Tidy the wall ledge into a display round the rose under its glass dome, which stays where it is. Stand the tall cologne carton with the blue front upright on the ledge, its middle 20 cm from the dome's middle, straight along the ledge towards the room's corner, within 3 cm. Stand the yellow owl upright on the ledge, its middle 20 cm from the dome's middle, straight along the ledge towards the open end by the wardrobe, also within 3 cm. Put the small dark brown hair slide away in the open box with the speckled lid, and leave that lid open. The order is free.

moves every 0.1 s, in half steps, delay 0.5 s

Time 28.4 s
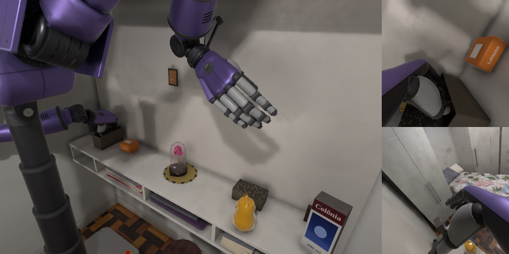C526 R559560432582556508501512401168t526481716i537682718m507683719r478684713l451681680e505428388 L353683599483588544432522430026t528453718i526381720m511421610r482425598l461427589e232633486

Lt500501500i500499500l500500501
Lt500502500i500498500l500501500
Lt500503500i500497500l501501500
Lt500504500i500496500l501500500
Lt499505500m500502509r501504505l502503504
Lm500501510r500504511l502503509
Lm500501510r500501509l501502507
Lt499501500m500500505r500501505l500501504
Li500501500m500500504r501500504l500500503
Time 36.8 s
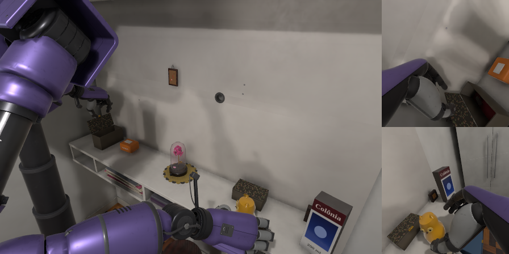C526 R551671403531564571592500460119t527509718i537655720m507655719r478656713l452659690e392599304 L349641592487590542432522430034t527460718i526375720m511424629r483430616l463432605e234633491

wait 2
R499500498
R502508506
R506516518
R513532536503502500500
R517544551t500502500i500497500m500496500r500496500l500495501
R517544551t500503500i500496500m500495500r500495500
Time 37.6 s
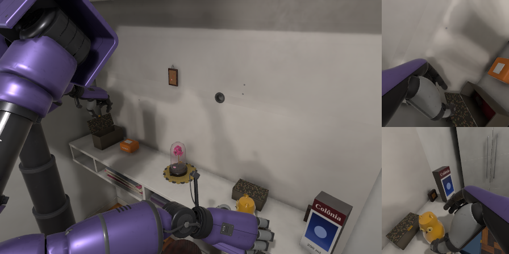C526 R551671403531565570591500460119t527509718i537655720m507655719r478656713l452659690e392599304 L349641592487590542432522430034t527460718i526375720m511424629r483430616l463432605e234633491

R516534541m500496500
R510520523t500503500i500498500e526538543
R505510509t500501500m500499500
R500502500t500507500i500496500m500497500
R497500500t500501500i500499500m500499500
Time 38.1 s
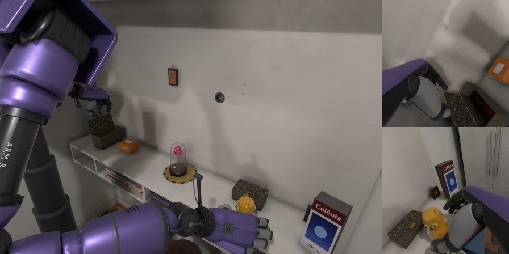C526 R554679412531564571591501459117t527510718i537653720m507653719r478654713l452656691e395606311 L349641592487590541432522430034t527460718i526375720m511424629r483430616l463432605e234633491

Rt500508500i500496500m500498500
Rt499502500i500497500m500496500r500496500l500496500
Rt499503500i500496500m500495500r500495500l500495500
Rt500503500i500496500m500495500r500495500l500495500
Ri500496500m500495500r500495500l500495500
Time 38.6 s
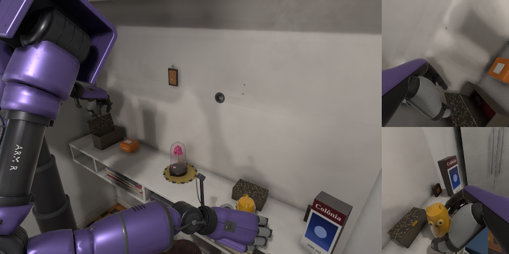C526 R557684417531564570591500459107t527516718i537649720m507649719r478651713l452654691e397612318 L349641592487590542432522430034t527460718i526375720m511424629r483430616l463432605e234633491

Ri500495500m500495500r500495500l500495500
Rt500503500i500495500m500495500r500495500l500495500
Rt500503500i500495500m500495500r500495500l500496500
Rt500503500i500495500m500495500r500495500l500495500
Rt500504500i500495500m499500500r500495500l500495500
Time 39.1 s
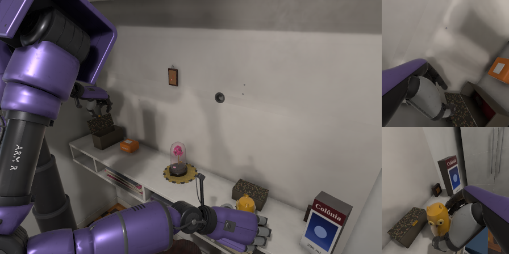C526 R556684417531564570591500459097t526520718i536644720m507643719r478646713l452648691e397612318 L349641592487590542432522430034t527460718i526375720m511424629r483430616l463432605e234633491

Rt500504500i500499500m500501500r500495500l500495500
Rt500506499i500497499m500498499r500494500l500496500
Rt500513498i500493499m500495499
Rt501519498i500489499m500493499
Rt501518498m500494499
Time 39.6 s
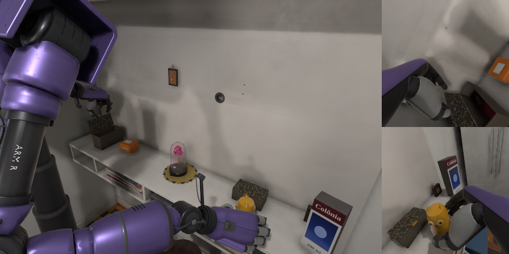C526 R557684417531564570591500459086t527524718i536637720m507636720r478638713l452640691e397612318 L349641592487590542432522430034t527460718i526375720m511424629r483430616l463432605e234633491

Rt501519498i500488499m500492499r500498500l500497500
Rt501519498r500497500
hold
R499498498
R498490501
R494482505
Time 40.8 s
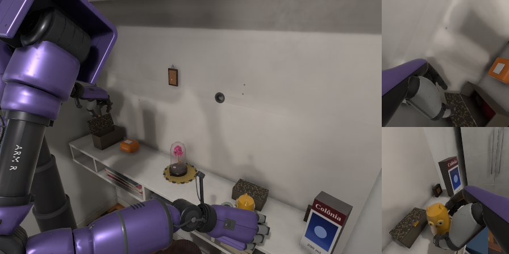C526 R555681419531564570591501459083t526526718i537635720m507636719r478629713l452633691e396612318 L349641592487590542432522430034t527460718i526375720m511424629r483430616l463432605e234633491

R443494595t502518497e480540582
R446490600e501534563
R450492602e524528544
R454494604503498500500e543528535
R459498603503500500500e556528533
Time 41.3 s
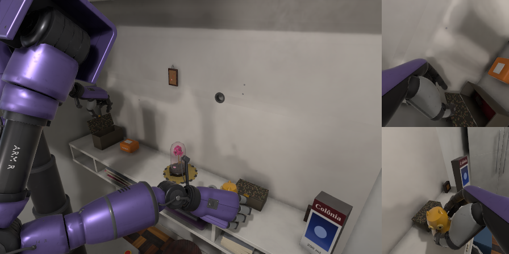C526 R541677437530565570592500461073t526532718i536628719m507634720r479625713l452629691e386616327 L349641592487590542432522430034t527460718i526375720m511424629r483430616l463432605e234633491

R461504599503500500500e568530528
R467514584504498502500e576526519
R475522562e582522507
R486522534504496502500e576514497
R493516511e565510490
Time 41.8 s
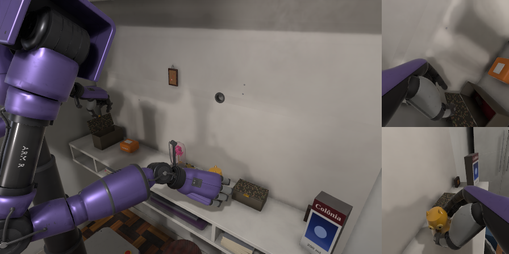C526 R528676464531565569592499460072t527532718i537628719m507634720r478625713l452628691e380623343 L349641592487590542432522430034t527460718i526375720m511424629r483430616l463432605e234633491

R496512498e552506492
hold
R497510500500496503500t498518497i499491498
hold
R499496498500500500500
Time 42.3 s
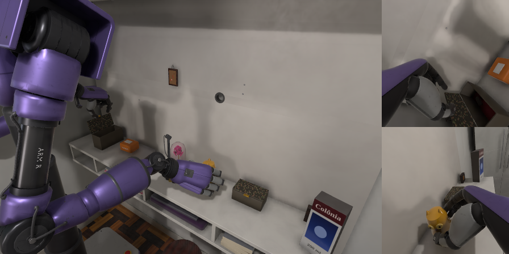C526 R522679481534564569590499457072t529532718i537628719m507634720r478625713l452628691e389627347 L349641592487590542432522430034t527460718i526375720m511424629r483430616l463432605e234633491

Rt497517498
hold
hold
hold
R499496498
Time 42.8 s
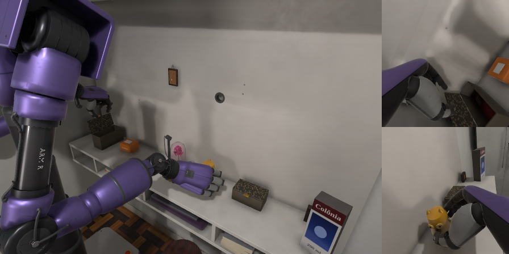C526 R522680481532564570591500459072t529533717i537628719m507634720r478625713l452628691e392626345 L349641592487590542432522430034t527460718i526375720m511424629r483430616l463432605e234633491

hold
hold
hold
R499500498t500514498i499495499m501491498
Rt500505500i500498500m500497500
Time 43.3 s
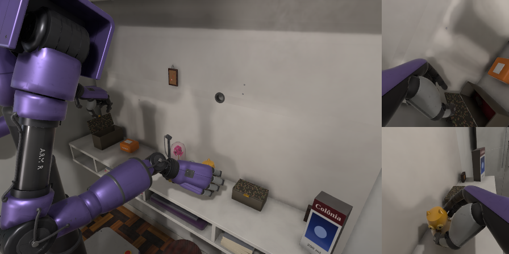C526 R522679481532564570591500459072t527532718i537628719m507633720r478625713l452628691e392627345 L349641592487590542432522430034t527460718i526375720m511424629r483430616l463432605e234633491

Rt500499500i500501500m500501500r500501500l500501500
Rt500498500i500502500m500502500r500503500l500503500
Rt500497500i500503500m500503500r500504500l500504500
Rt500496500i500504500m500504500r500505500l500505500
Rt500489500i500513500m500512499r500517500l501512500
Rt500486500i500517500m501515499r500519500l500521500
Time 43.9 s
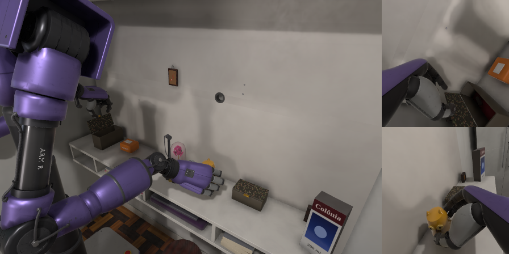C526 R522679482532564570591500459073t526531718i537628719m507634720r478625713l452628691e392627345 L349641592487590542432522430034t527460718i526375720m511424629r483430616l463432605e234633491

Ri500514500r500517500
Rm500503500
Rm500498500l500502500
hold
Rt500501500
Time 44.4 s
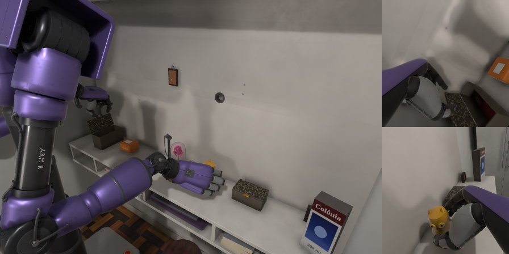C526 R522679482532564570591500459086t527525718i537635719m506641720r478633713l452635691e392627345 L349641592487590542432522430034t527460718i526375720m511424629r483430616l463432605e234633491

hold
hold
R495502494t500491500i500509500m500508500r500509500l500507498e531508507
R493502485498500501500t500488500i500513500m500512500r500512500l500510497e541504491
R493490472e551494471
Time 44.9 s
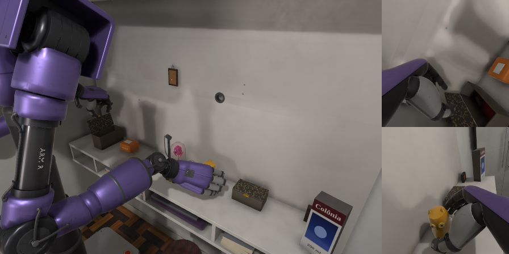C526 R522679482532564570591499459109t526514718i537648719m507649719r478650713l452654691e392627345 L349641592487590542432522430034t527460718i526375720m511424629r483430616l463432605e234633491

R495474458l500505499e565484447
R506464439501500502500e572476433
R518462425501502502500e560474438
R536462419503502500500e537478456
R550466418500504500500
R560470418500508500500
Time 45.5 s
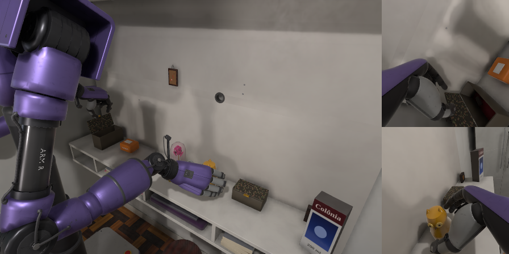C526 R521678478532565569591499458131t526504718i537661719m507661719r478661713l452663688e397623336 L349641592487590541432522430034t527460718i526375720m511424629r483430616l463432605e234633491

R569472419500510500500e545492483
R574474422500512497500e551494488
R575474427499512496500
R573474428498514497500e550504502
R574474429499514498500e552504505
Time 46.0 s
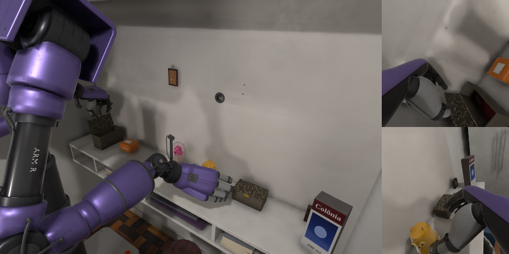C526 R528670460534564569590501456132t526503718i537661719m507661719r478662713l452664688e402616322 L349641592487590542432522430034t527460718i526375720m511424629r483430616l463432605e234634491

R576472428499514498500e553504507
R575472427497514500500e553504507
R573470428496514498500e555504508
R572468429498514497500e553502509
R570466428498516497500e555502508
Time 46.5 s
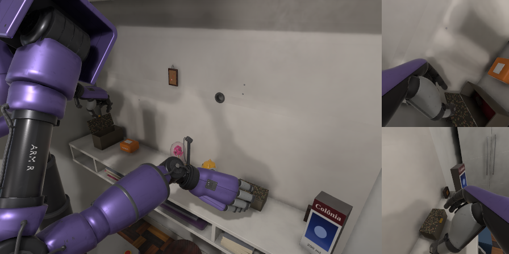C526 R548663440539564566585502448132t526503718i537661719m507661719r478662713l452664688e411609313 L349641592487590542432522430034t527460718i526375720m511424629r483430616l463432605e234633491

R568466424496514498500e553500507
R568466424496514498500e555498505
R568466424499514498500e556494504
R568466424499512498500e555494505
R567466423498512497500e554492504
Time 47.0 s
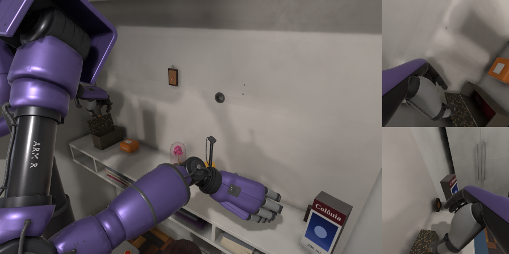C526 R568655422545564562580502439132t526503718i537661719m507661719r478662713l452664688e421604307 L349641592487590542432522430034t527460718i526375720m511424629r483430616l463432605e234633491

R565470421496512498500e556490504
R567472423496512498500e558492506
R570480433496510498500e563496512
R568492444496508498500e563502519
R551502468e555512528
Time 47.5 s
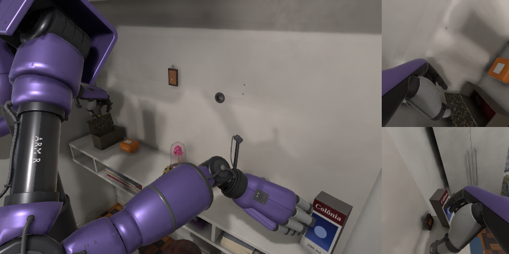C526 R588646402551564557573502432132t526503718i537661719m507661719r478662713l452664688e430598302 L349641592487590542432522430034t527460718i526375720m511424629r483430616l463432605e234633491

R529508488498506497500e543520532
R510506500
hold
R496502501
hold
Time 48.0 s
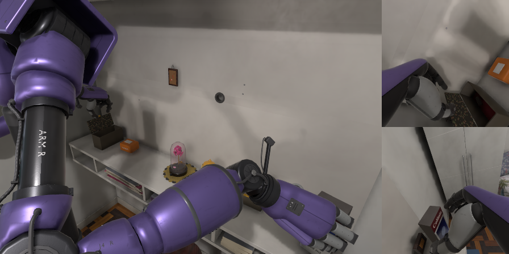C526 R607640384555565553568502427132t526503718i537661719m507661719r478662713l452664688e441591298 L349641592487590542432522430034t527460718i526375720m511424629r483430616l463432605e234633491

hold
hold
hold
R497500500
hold
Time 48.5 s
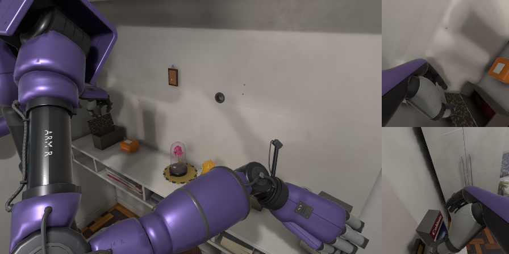C526 R611641382557565551567500425132t526503718i537661719m507661719r478662713l452664688e443592300 L349641592487590542432522430034t527460718i526375720m511424629r483430616l463432605e234633491

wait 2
R504506505
R515514513
R533532530
R545546541500502500500t500503500i500495500m500496500r500496500l500496502e569536563
R544544540502502499500t500504500i500494500m500495500e565534564
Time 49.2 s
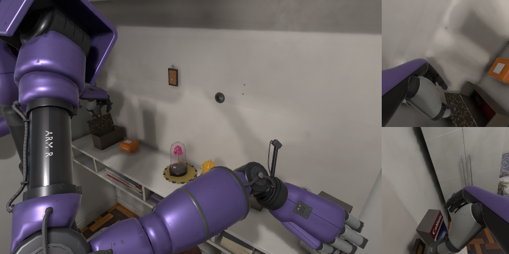C526 R611642383557565550566500425132t526503718i537661719m507661719r478662713l452664688e443593301 L349641592487590542432522430034t527460718i526375720m511424629r483430616l463432605e234633491

R533534530m500495500r500495500e553530558
R517520515t500503500m500497500
R505510506i500498500m500499500
R501502502t500507500i500495500m500498500
Rt500501500i500499500m500499500
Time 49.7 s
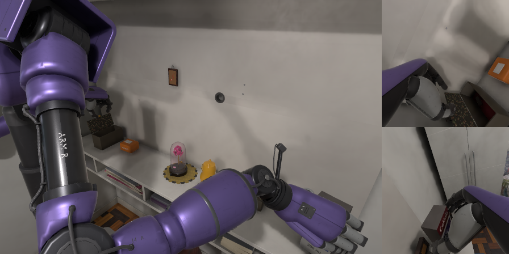C526 R619650390557565551567500425129t526504718i537659719m507659719r478660713l452661689e450597307 L349641592487590542432522430034t527460718i526375720m511424629r483430616l463432605e234633491

Ri500501500
Rt500502500i500495500m500496500r500496500l500492501
Rm500495500r500495500l500491501
Ri500494500m500495500r500495500l500492501
Rt500503500i500494500m500495500r500495500l500494500
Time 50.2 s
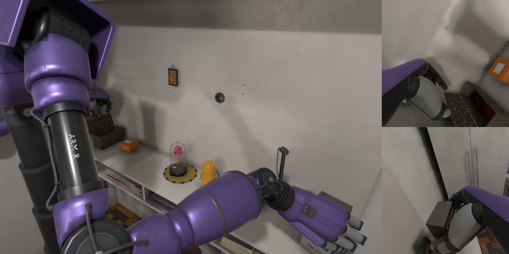C526 R623654394558564551566500425116t527511718i537652719m507655719r478656713l452660690e454601314 L349641592487590542432522430034t527460718i526375720m511424629r483430616l463432605e234633491

Rt500503500i500494500m500495500r500495500l500494500
Rt500503500i500494500m500495500r500495500l500495500
Rt500504500i500500501m500495500r500495500l500495500
Rt500504500i500501500m500495500r500495500l500495500
Rt500504500m500495500r500495500l500495500
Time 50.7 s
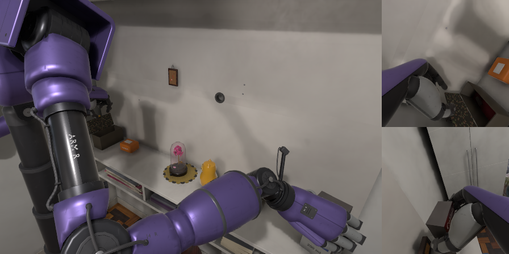C526 R623654394557564551566500425110t527512718i537647719m507650719r478651713l452650691e454601314 L349641592487590542432522430034t527460718i526375720m511424629r483430616l463432605e234633491

Rt500504500m499500500r500495500l500495500
Rt499500500m499500500r500495500l500502500
R497500500t500507499i500496500m500498499r500499500
Rt500513499i499492500m500495499r500498500
Rt500518499i499490500m500494499r500497499
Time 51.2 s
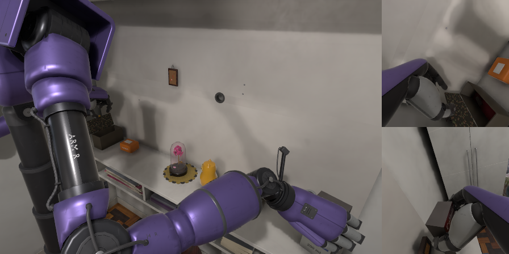C526 R623654394558564551566500425099t527518718i537644720m507643719r479643713l452641691e455601314 L349641592487590542432522430034t527460718i526375720m511424629r483430616l463432605e234633491

hold
Rt500519498i500490499m500492499l500497500
Rr500497500
hold
hold
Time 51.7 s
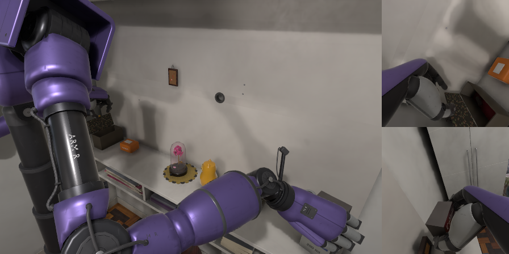C526 R623654394558564551566500425095t527521718i537642719m507642719r478641713l452642691e454601314 L349641592487590542432522430034t527460718i526375720m511424629r483430616l463432605e234633491

R496492498
R490484503501502502500
R472472517501504502500e512510519
R451466531500506500500e501520524
R426468542499508498500e486534531
R411478552500508500500e477542538
R405488557503506500500e471544541
R406490555503504500500e469540539
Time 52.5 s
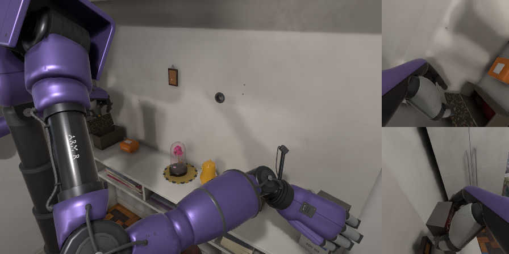C526 R622652394558565550565501424093t526521717i537641719m506641719r478641713l452639691e454601314 L349641592487590542432522430034t527460718i526375720m511424629r483430616l463432605e234633491

R404494552503502500500e470536536
R402492551503500500500e469532535
R401496549503498500500e467528533
R401496549503498500500e467526533
R403496548e469526535
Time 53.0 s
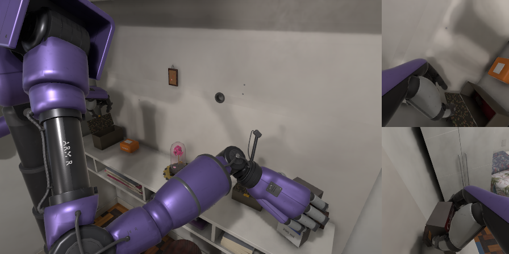C526 R598647407562565543557499418093t526521717i537641719m506641719r478641713l452639691e441611320 L349641592487590542432522430034t527460718i526375720m511424629r483430616l463432605e234634491

R403496548504498502500e470526536
R401496549e471524535
R400496547e470522536
R402496546e469522535
R403496548e470520536
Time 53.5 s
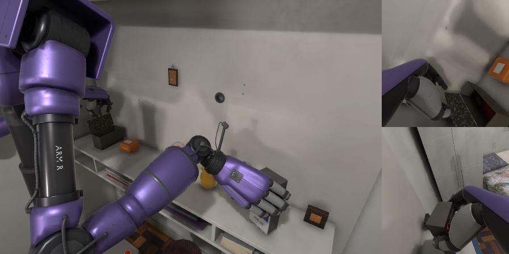C526 R575646419564564541555499417093t526521717i537641719m506641719r478641713l452639691e429617324 L349641592487590542432522430034t527460718i526375720m511424629r483430616l463432605e234633491

R402496551502494503500e468518537
R404494549e476516531
R404494549504492502500e502510519
R404494549503492500500e514508512
R405496551501490502500e504512522
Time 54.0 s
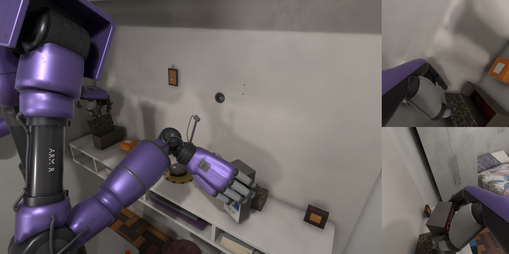C526 R546645432564564541554499416093t526521717i537641719m506641719r478641713l452639691e411622331 L349641592487590542432522430034t527460718i526375720m511424629r483430616l463432605e234634491

R407496552502490503500e507514525
R406496555504490505500e526514523
R408496554504488505500t502518499e522516528
R412496556504486505500e510520535
R410496557502486503500e521520537
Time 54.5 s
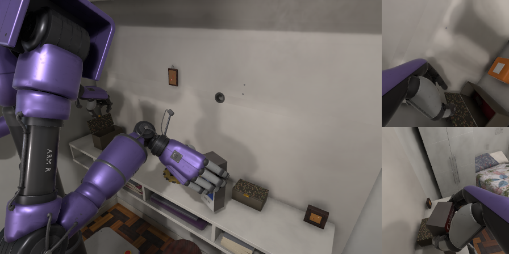C526 R523644444564564542556498417093t526521717i537641719m506641719r478641713l452639691e405623333 L349641592487590542432522430034t527460718i526375720m511424629r483430616l463432605e234633491

R410494560502486503500e532520541
R414496562502486503500e515522549
R416496565504484505500e495524552
R418496567504482505500e486522554
R417496570504482502500e487520555
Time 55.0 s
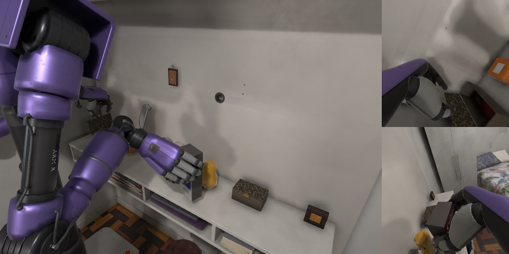C526 R499643459561564547562499421093t527521718i537641719m506641719r478641713l452639691e403625337 L349641592487590542432522430034t527460718i526375720m511424629r483430616l463432605e234634491

R420496570504482502500e489520557
R424496575502482503500e491520560
R429496578502480503500e494518563
R431496581502478503500e496518564
R435498583504478502500e502518564
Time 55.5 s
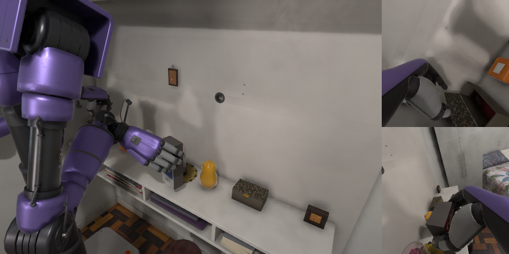C526 R475642477556565552569499428093t527521718i537641719m506641719r478640713l452639691e401628346 L349641592487590542432522430034t527460718i526375720m511424629r483430616l463432605e234634491

R441500587504478502500e506518566
R446500590502476503500e511516570
R454502594502476503500e515516572
R460504595502476503500e521514572
R469510597502476503500e528514572
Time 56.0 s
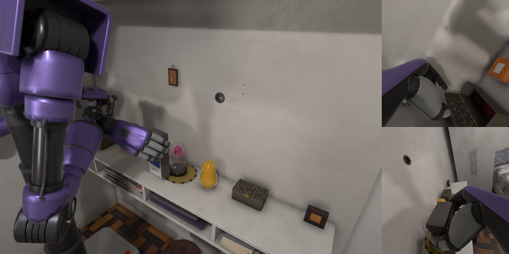C526 R456642498548565559579499438093t527521718i537641719m506641719r478640713l452639691e395632359 L349641592487590542432522430034t527460718i526375720m511424629r483430616l463432605e234633491

R477514594501476502500e533512568
R487518578503478500500e549512560
R493518559504482502500t500519498r501497500e576512552
R497516532e568508538
R501510512e540502525
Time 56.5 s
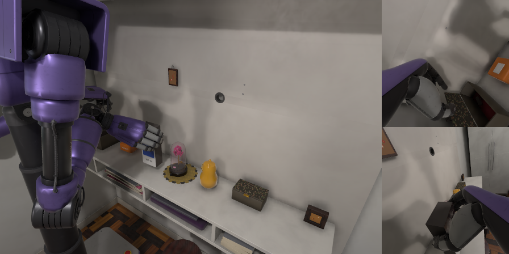C526 R443644524536565567588499453093t527521718i537641719m506641719r478640713l452639691e395635374 L349641592487590542432522430034t527460718i526375720m511424629r483430616l463432605e234633491

R498504501
R498498497498496501500
hold
hold
hold
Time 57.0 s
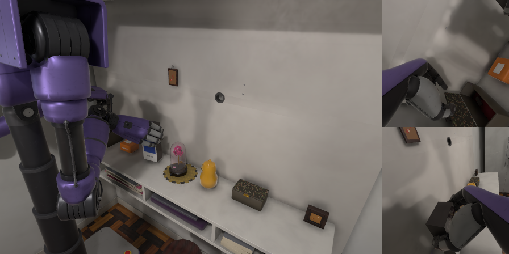C526 R440650541528564572593500464093t527521718i537641719m506641719r478640713l452639691e406637385 L349641592487590542432522430034t527460718i526375720m511424629r483430616l463432605e234634491

hold
hold
R498496497
hold
hold
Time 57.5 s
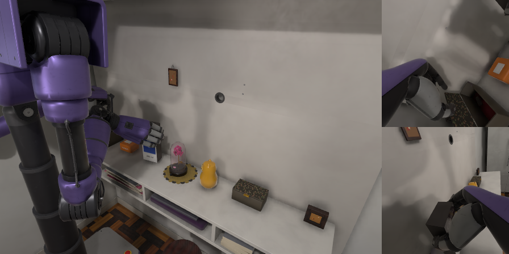C526 R440650541526565572594501466093t527521718i537641719m506641719r478640713l452639691e408637385 L349641592487590541432522430034t527460718i526375720m511424629r483430616l463432605e234633491

R498498497
R499504498
R499508498
R498510497
R499508496
R499508496
R498508497
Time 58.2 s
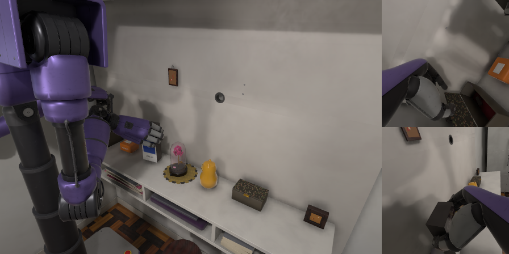C526 R440651541526565572594501465093t527521718i537641719m506641719r478640713l452639691e408637385 L349641592487590542432522430034t527460718i526375720m511424629r483430616l463432605e234633491

R498510497
R499508498
R498496497 L499498498
R499494496
hold
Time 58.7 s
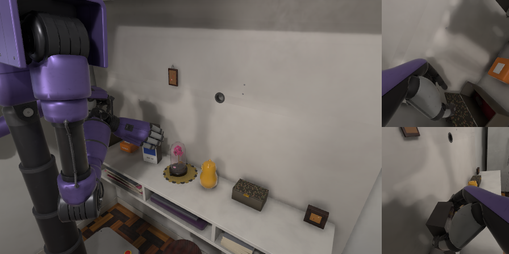C526 R440653541526564572594501466093t527521718i537641719m506641719r478640713l452639691e408637384 L349641592487590542432522430034t527460718i526375720m511424629r483430616l463432605e234633491

hold
hold
hold
R499498498t500512500i500494500m500496500r500498500
Rt500503500i500499500m500499500r500499500
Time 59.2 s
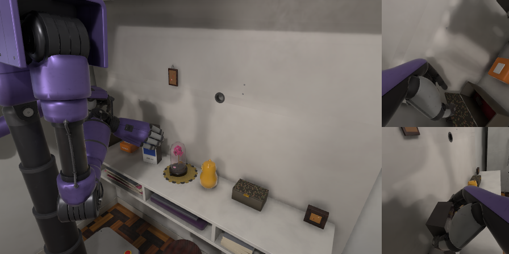C526 R440654541526565572594500465093t527521718i537640719m506641719r479640713l452639691e407637384 L349641592487590541432522430034t527460718i526375720m511424629r483430616l463432605e234633491

Rt500499500i500501500m500501500r500501500l500501500
Rt500498500i500503500m500503500r500503500l500503500
Rt500498500i500504500m500504500r500504500l500504500
Rt500496500i500505500m500505500r500507500l500507500
Rt500489500i500511500m500512500r500513500l501513500
Ri500510500
Rt500495500l501506500
Rm501502500
